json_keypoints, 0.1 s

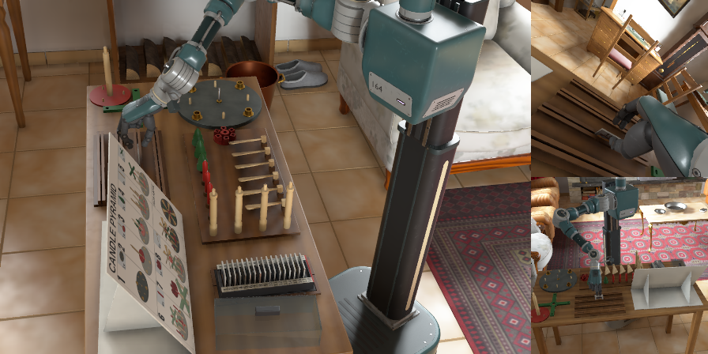R 505 -455 82, 6 -3 -100, 88 -47 7, 20, tips 15 29 124, 24 65 126, 6 64 125, -10 40 66, -22 39 59. Base. Camera 1134 878 1155, -48 -61 -63, -81 59 5
{"arm": {"points": [498.0, -451.6, 201.3, 487.1, -445.8, 80.3, 522.6, -465.0, 82.9], "thumb": [15.0, 29.2, 124.4], "index": [24.1, 64.9, 125.8], "middle": [6.4, 64.5, 125.5], "ring": [-9.6, 40.0, 65.9], "little": [-21.6, 39.3, 59.4]}, "base": [0.0, 0.0, 0.000]}

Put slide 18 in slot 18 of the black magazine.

{"arm": {"points": [498.0, -451.8, 198.5, 488.2, -446.5, 77.5, 521.5, -464.6, 79.9], "thumb": [15.0, 31.7, 124.4], "index": [24.1, 61.4, 125.8], "middle": [6.3, 62.0, 125.5], "ring": [-9.6, 39.9, 65.9], "little": [-21.5, 39.3, 59.5]}, "base": [0.0, -0.1, 0.000]}
